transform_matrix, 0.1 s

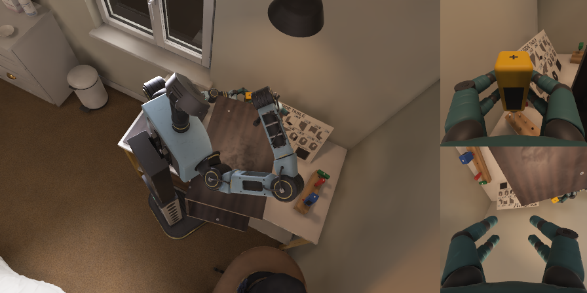R 404 -150 1458, 51 0 -86, -22 97 -13, 50, tips 19 -33 131, 19 33 131, -19 34 131, -19 -33 131. L 594 150 1012, 86 -48 -19, -51 -83 -21, 34, tips 19 25 130, 19 -25 130, -19 -25 130, -19 26 131. Base. Camera -186 -467 2448, 29 29 -91, 82 -57 8
right matrix: -0.831 -0.218 0.511 0.404 -0.255 0.967 -0.001 -0.150 -0.494 -0.131 -0.860 1.458; gripper: 0.050; thumb: 0.019 -0.033 0.131; index: 0.019 0.033 0.131; middle: -0.019 0.034 0.131; ring: -0.019 -0.033 0.131
left matrix: 0.057 -0.511 0.858 0.594 -0.275 -0.834 -0.478 0.150 0.960 -0.209 -0.188 1.012; gripper: 0.034; thumb: 0.019 0.025 0.130; index: 0.019 -0.025 0.130; middle: -0.019 -0.025 0.130; ring: -0.019 0.026 0.131
base: 0.000 0.000 0.000

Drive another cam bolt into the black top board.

right matrix: -0.831 -0.219 0.512 0.403 -0.255 0.967 -0.001 -0.150 -0.494 -0.132 -0.859 1.458; middle: -0.019 0.033 0.131; ring: -0.019 -0.034 0.131
left matrix: 0.024 -0.495 0.868 0.617 -0.302 -0.832 -0.466 0.135 0.953 -0.251 -0.170 1.005; gripper: 0.019; thumb: 0.019 -0.014 0.107; index: 0.019 0.028 0.088; middle: -0.019 0.028 0.089; ring: -0.019 -0.028 0.089
